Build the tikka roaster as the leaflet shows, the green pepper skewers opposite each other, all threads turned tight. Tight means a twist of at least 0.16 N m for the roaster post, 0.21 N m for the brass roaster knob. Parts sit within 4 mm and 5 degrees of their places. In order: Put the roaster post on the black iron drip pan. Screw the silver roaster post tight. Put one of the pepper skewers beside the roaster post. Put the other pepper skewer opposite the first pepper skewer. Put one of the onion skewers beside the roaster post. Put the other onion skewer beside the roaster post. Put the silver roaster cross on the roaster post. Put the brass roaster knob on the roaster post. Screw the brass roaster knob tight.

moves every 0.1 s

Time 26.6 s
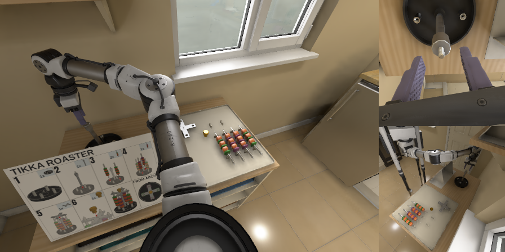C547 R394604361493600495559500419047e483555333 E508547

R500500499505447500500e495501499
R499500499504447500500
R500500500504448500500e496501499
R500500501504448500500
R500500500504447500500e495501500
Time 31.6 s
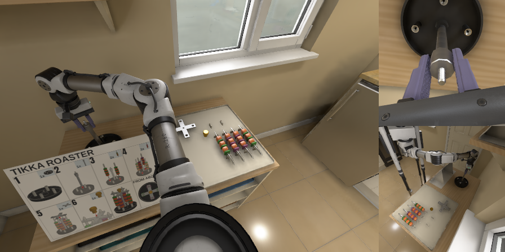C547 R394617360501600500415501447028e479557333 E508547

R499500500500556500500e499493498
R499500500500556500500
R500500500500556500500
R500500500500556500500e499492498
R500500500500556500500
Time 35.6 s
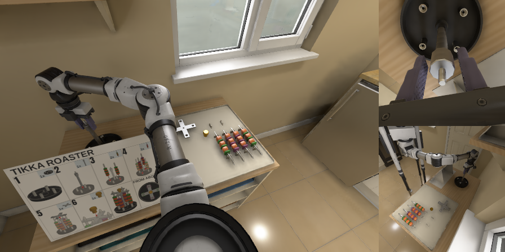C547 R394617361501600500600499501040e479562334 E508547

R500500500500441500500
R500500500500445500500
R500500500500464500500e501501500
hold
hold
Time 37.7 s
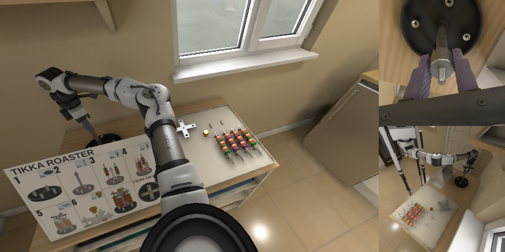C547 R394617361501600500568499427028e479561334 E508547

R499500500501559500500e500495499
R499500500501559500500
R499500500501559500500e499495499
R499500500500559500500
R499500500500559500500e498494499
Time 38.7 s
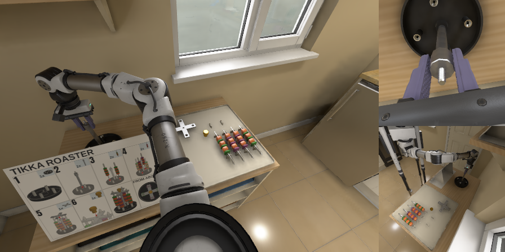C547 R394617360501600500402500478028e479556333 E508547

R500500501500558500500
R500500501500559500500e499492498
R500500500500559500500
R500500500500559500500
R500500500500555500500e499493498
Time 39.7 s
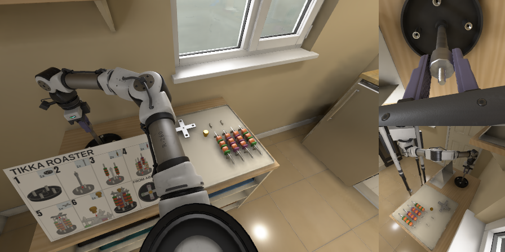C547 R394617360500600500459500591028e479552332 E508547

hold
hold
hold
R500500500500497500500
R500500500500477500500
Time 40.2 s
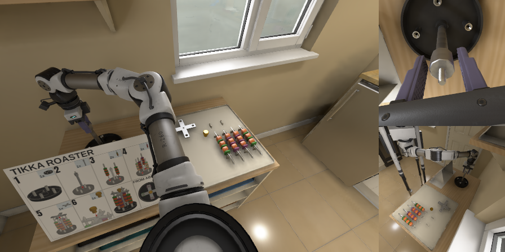C547 R394617360500600500454500589040e479552332 E508547

R500500500500456499500
R500500500500444500500e500506502
R500500500500441500500
R500500500500441500500e501504501
R500501500500441500500
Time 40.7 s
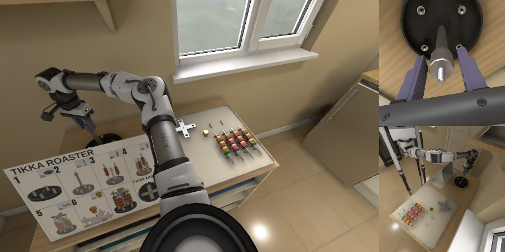C547 R394617360501600500400501510040e479555333 E508547

R500500501500441500500e500504501
R500500500500441500500
R500500500500441500500e499504501
R500500500500441499500
R500500500500442500500e499504501
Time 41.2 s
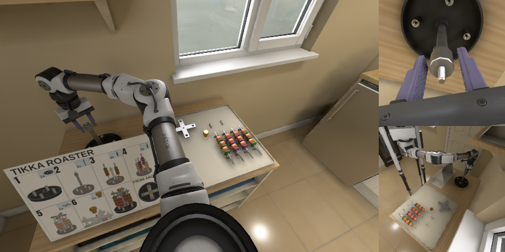C547 R394617361501600500434501425040e479558333 E508547

R500501500500442500500
R500500500500441500500e499504501
R500500500500441500500
R500500500500441500500e500501500
R500500500500441500500
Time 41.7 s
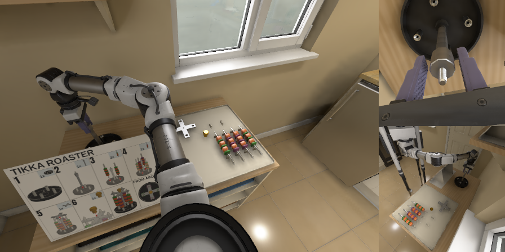C547 R394617361501600500542500409040e479560334 E508547

R500499500500441500500
R500500499500441500500e500505501
R500501500500442500500
R500500500500441500500e500501500
R500500500500441500500
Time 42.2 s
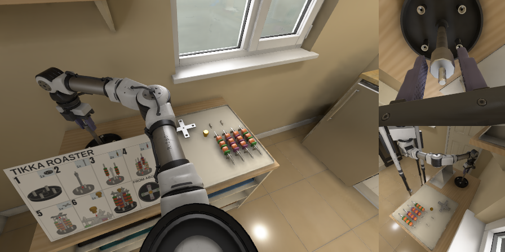C547 R394617361501600500600499491040e479563334 E508547

R500500500500441500500e500501500
R500501500500442500500
R500500500500445500500e500501500
R500500500500464500500
hold
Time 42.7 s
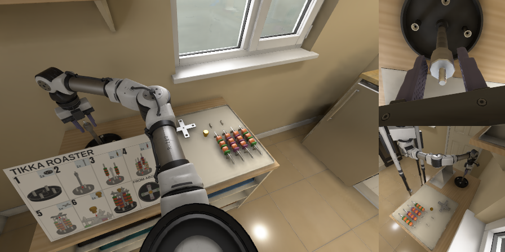C547 R394617360501600500575499566040e479563334 E508547

hold
R500500500500500500460
hold
hold
hold
hold
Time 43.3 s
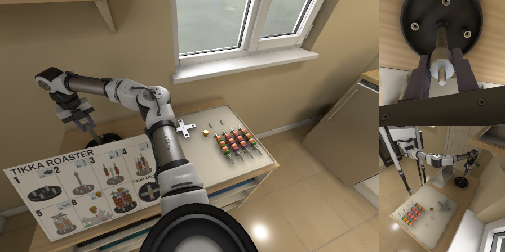C547 R394617361501600500573499568028e479563334 E508547

hold
R500500500500504500500
R500500500500523500500
R500500500500545500500e500498500
R500500500500556500500
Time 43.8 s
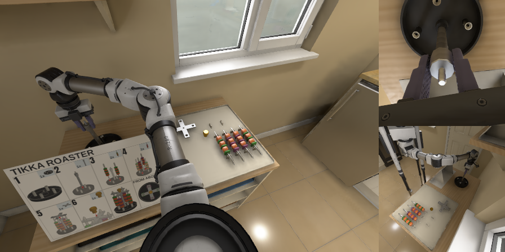C547 R394617361501600500595499532028e479564334 E508547

R500500500500558500500e499496500
R500500500500559500500
R500500500500559500500e501494499
R500500500501559500500
R499500500501559500500
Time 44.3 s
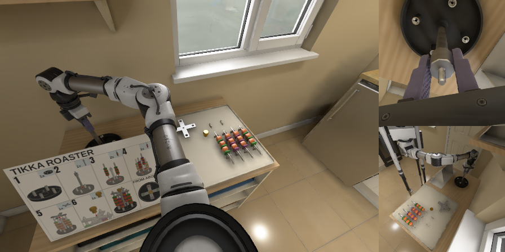C547 R394617361501600500582499443028e479561334 E508547

R499500500500559500500e500495499
R499500500500559500500
R499500500500559500500
R499500500500559500500e499496499
R499500500500559500500
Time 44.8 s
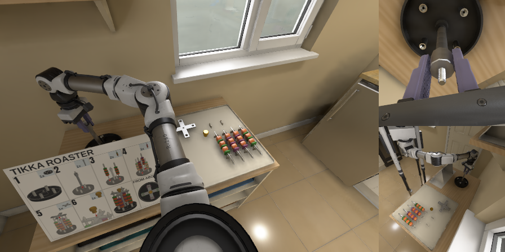C547 R394617360501600500481500402028e479560334 E508547

R499500500500559500500e499494499
R499500500500559500500
R499500500500559500500e498495499
R499500500500559500500
R499500500500559500500e499493498
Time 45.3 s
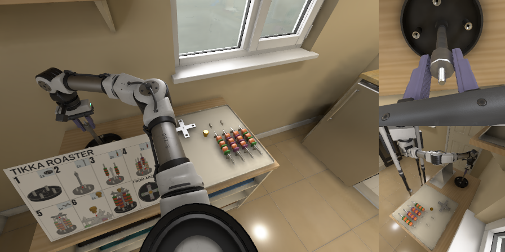C547 R394617360500600500405501468028e479558333 E508547

R499500500500558500500
R500500500500558500500e498494499
R500500501500559500500
R500500500500559500500e498492498
R500500500500559500500
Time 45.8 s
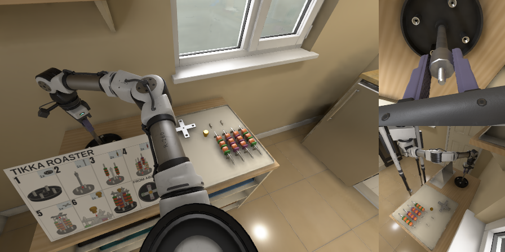C547 R394617360501600500418500557028e479555332 E508547

R500500500500555500500
R500500500500536500500e498496499
hold
R500500500500503500500
hold
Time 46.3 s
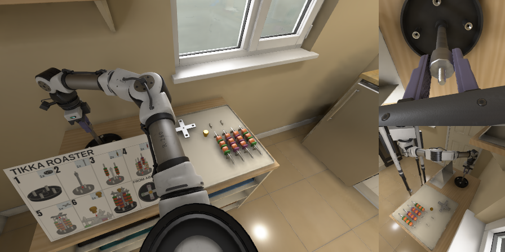C547 R394617360501600500459500591028e479553332 E508547

hold
R500500500500499500512
hold
R500500500500500500500
hold
hold
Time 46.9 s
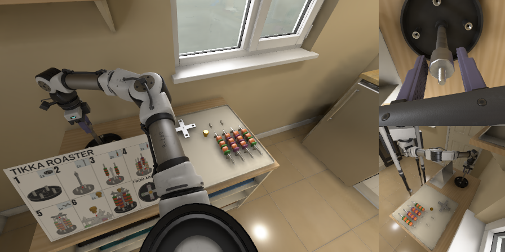C547 R394617360501600500458500591040e479553332 E508547

hold
R500500500500496500500
R500500500500477500500
R500500500500456500500e500506502
R500500500500444500500e500506502
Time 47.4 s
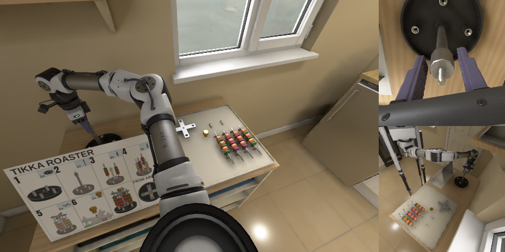C547 R394617360500600500432500574040e479554332 E508547

R500500501500441500500
R500500500500441500500e500504501
R500501500500441500500
R500499500500441500500e500504501
R500500500500441499500
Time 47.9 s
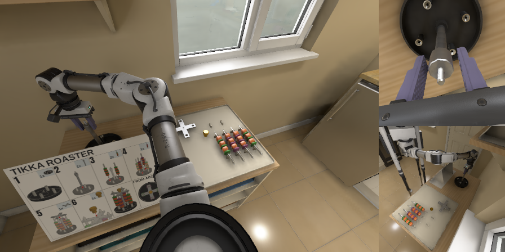C547 R394617360500600500402500478040e479557333 E508547

R500500500500441499500e499504500
R500501499500441500500
R500500500500442500500e500504501
R500500500500442500500
R500499500500441500500e501501500
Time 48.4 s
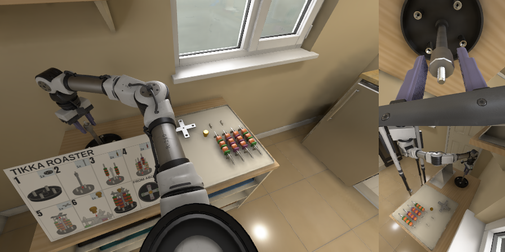C547 R394617360501600500460501408040e479560333 E508547

R501501500500441500500
R500500500500441500500
R500500500500441500500e499504501
R500500500500441500500
R500500500500441500500e499500500
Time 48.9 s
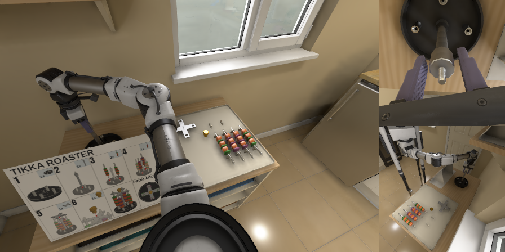C547 R394617360500600500568500426040e480562334 E508547

R500500500500441500500
R500500500500441500500
R500500500500442500500e501502500
R500500500500442500500
R500500500500441500500
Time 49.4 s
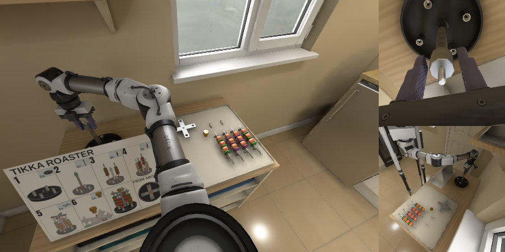C547 R394617361501600500598499521040e479563334 E508547

R500501500500445500500e501502500
R500500501500464500500
R500499500
hold
R500500500500500500460
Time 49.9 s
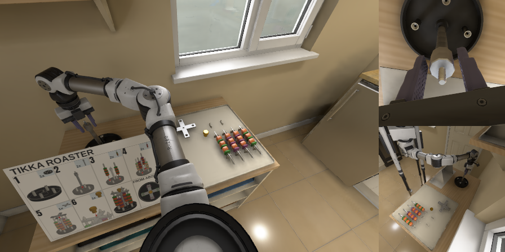C547 R394617360501600500573499568040e479563334 E508547

hold
R500500500
hold
hold
hold
R500500500500504500500
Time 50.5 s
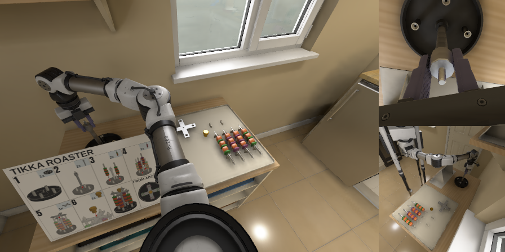C547 R394617360501600500573499568028e479563334 E508547

R500500500500523500500
R500500500500545500500e500498500
R500500500500557500500
R500500500501559500500e499496500
R500500500501558500500
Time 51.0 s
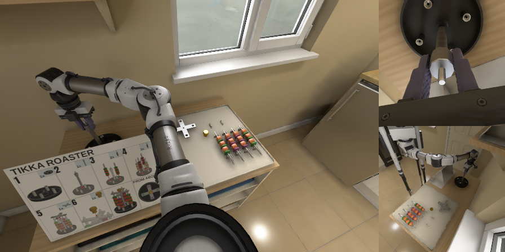C547 R394617360501600500599499512028e479563334 E508547

R500500500500558500500e499496500
R500500500500559500500
R500500500500559500500e500494499
R500500500500559500500
R499500500500559500500
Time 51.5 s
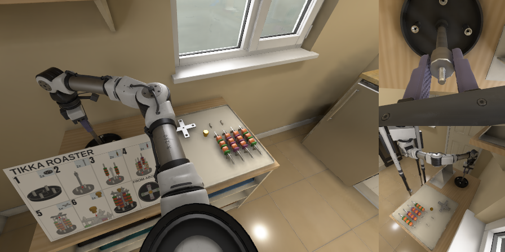C547 R394617361500600500552500414028e479561334 E508547

R499500500500559500500e500495499
R500500500500559500500
R500500500500559500500
R500500500500559500500e499497500
R500500500500559500500e499493499
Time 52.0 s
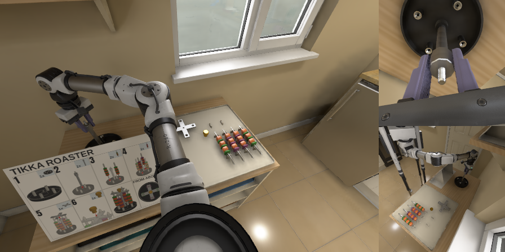C547 R394617360500600500461500408028e480559333 E508547

R499500500500559499500
R499500500500559499500e497496498
R500500500500559500500e498494499
R500500500500559500500
R500500500500559500500e499495499
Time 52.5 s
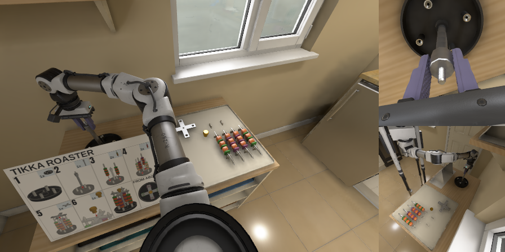C547 R394618360501600500400501499028e479557333 E508547

R500500500500558500500
R499500500500558500500e497493498
R499500500500559500500
R500500500500555500500e498492498
R500500500500536500500
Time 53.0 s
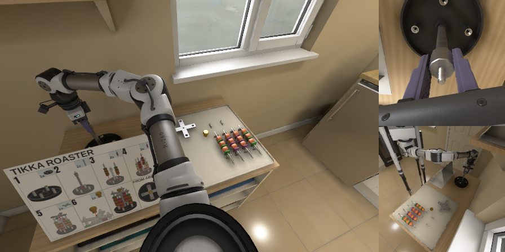C547 R394618361501600500447500585028e479554332 E508547

hold
R500500500500503500500
hold
hold
R499500500500500500512
hold
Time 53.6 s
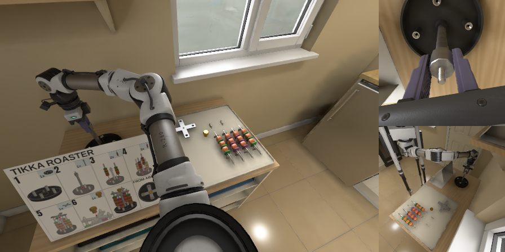C547 R394618361501600500459500591028e479553332 E508547

hold
hold
R500500500500496500500
R501500500500476500500
R501500500500455500500e502503501
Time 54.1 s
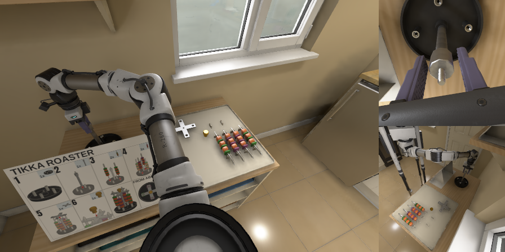C547 R394617360500600500447500585040e479554332 E508547

R500501500500444500500
R500500500500442500500
R500500500500441500500e500507502
R501500501500441500500
R500500500500441500500e499504501
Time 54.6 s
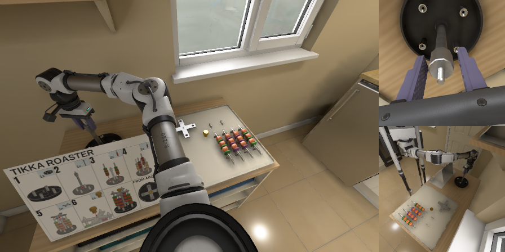C547 R394618360500600500400500499040e479557333 E508547

R500501500500441500500
R500500500500441500500e499504501
R500500500500441500500
R500500500500442500500e499501500
R500500500500442500500
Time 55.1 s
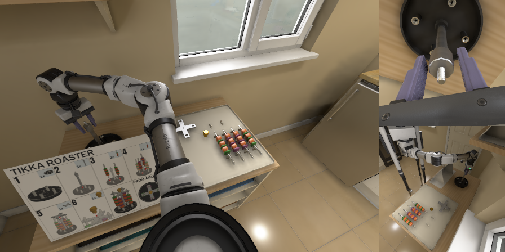C547 R394618360500600500451500413040e479559333 E508547

R500500500500441500500
R500500500500441500500e499505501
R500501500500441500500
R500499500501441500500e501500500
R500500500500441500500
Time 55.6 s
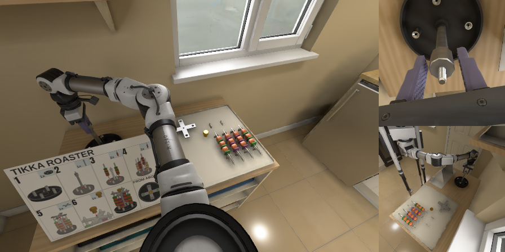C547 R394618360501600500551500414040e479562334 E508547

R500500500500441500500e500502500
R500500500500441500500
R500500500500441500500e501501500
R500500500500442500500
R500500500500442500500
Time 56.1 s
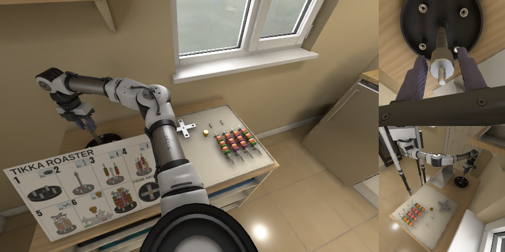C547 R394617361501600500600499501040e479563334 E508547

R500501500500441500500e502503500
R500500500500445500500
R500499500500464500500
hold
hold
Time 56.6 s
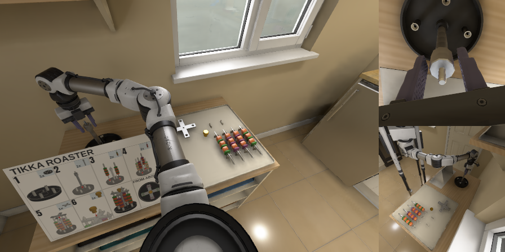C547 R394617361501600500573499568040e479564334 E508547

R500500500500500500460
hold
hold
hold
hold
hold
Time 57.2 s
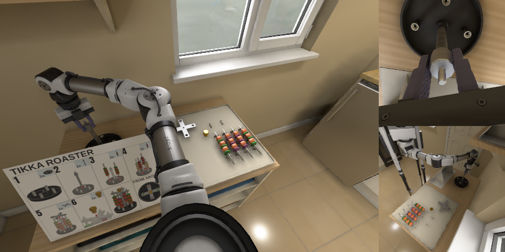C547 R394617361501600500573499568028e479564334 E508547

R500500500500504500500
R500500500500523500500e500498500
R500500500500544500500
R500500500500555500500e500497500
R500500500500557500500
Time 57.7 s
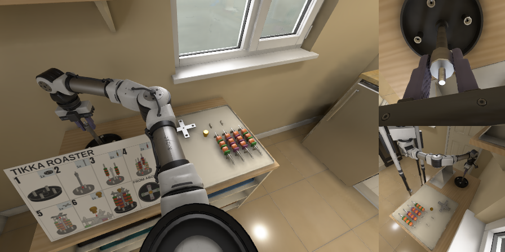C547 R394618361501600500599499513028e479564334 E508547

R500500500500558500500e502494499
R500500500500558500500
R500500500500557500500
R500500500501557500500e500497500
R500500500500558500500
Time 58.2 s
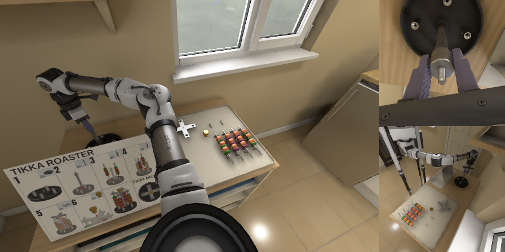C547 R394618360501600500563500422028e479562334 E508547

R500500500500558500500e500493499
R500500500500558500500
R500500500500557500500
R499500500500557500500e499496499
R499500500500558500500
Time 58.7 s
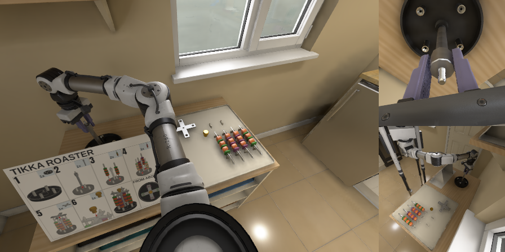C547 R394618360500600500476500403028e480560334 E508547

R500500500500558500500e499493499
R500500500500558500500
R500500500500558500500
R500500501500558500500e498495499
R500500501500557500500
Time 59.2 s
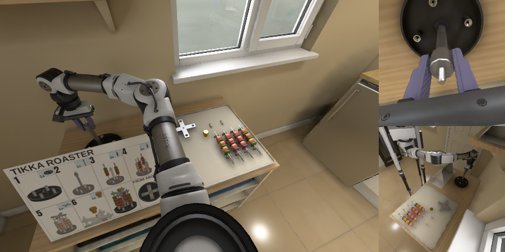C547 R394618360500600500404500470028e479558333 E508547

R500500500500557500500e498494499
R500500500500558500500
R500500500500558500500e498492498
R500500500500558500500
R500500500500554500500
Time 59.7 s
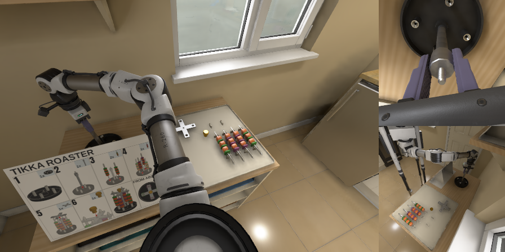C547 R394618361501600500432500573028e479555332 E508547

R500500500500535500500
hold
hold
R500500500500502500500
hold
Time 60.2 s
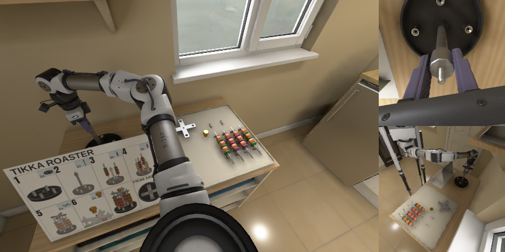C547 R394618360501600500448500585028e479554332 E508547

hold
R500500500500499500516
R500499500500497500500e499496499
hold
hold
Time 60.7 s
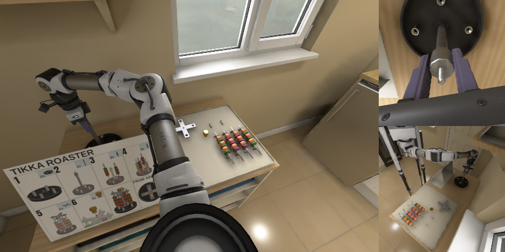C547 R394618360501600500446500584035e479554332 E508547

hold
hold
hold
hold
R500484501
R503467500500499500500
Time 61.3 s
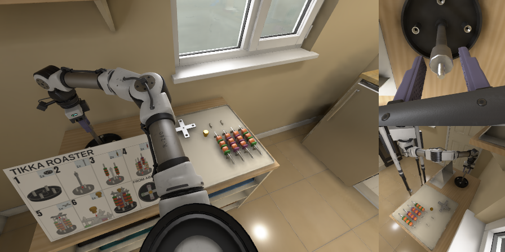C547 R394613361501600500446500584044e479553332 E508547

R518461499501496500500
R537469498502493499497e538474502
R555483499503491498500e556483506
R565495498504489498500e566497508
R569502497504487498500e571500504
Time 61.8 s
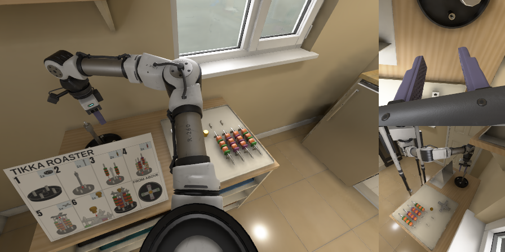C547 R414603360502600505436497577043e500545334 E508547

R569503497503487498496e569497497
R569504497503487498500e568506494
R570506497504487498500e568513491
R570507497504487498500e568511484
R569507497504487498500e565506477
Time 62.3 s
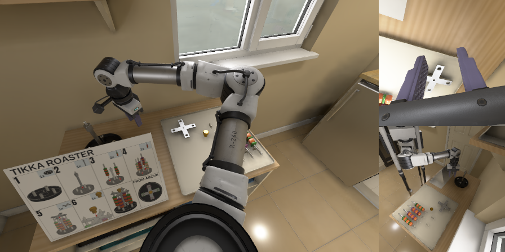C547 R453605357502599514418494557039e535547329 E508547

R569508496504488498500e563505471
R569509497503488498497e562507466
R568510497503487498500e560510461
R567511497504487498500e557512456
R567512496504488498500e553513451
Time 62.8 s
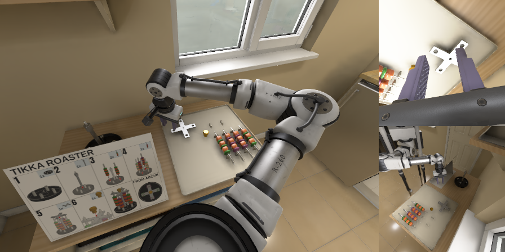C547 R488610355501598521407493537036e567552311 E508547

R568513496504488498500e549515446
R567513497504488498500e544517443
R567514497504488498500e538517440
R566516497504488498500e532520439
R566516497504487498497e526522439
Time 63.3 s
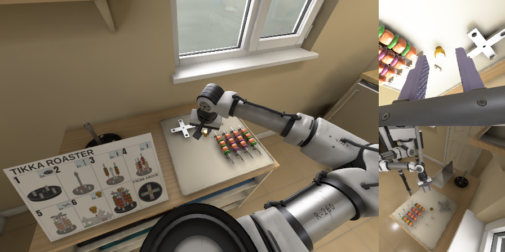C547 R522618353498596528401494515036e589560280 E508547

R566516497504487498500e520521440
R566517496504488498500e514521443
R565519496504488498500e509520447
R565520497504488498500e505519452
R564521497504488498500
